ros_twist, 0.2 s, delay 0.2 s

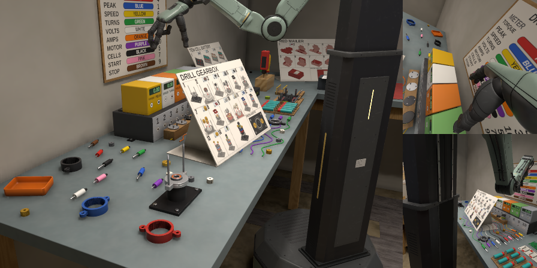R 274 629 312, 9 2 -100, -10 99 1, 115, tips 20 -12 147, 31 126 149, 8 125 150, -13 48 80. Base. Camera -1112 997 443, 88 -32 -34, -34 -94 1

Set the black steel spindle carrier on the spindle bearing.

twist: {linear: {x: -0.041, y: -0.049, z: -0.046}, angular: {x: 0.02, y: -0.06, z: 0.45}}
gripper: {position: 0.092}
thumb: {thumb_x: 0.001, thumb_y: 0.036, thumb_z: 0.004}
index: {index_x: -0.001, index_y: -0.034, index_z: 0.001}
middle: {middle_x: -0.001, middle_y: -0.031, middle_z: 0.001}
ring: {ring_x: 0.000, ring_y: 0.000, ring_z: 0.000}
cmd_vel: {linear: {x: 0.000, y: 0.000}, angular: {z: 0.00}}
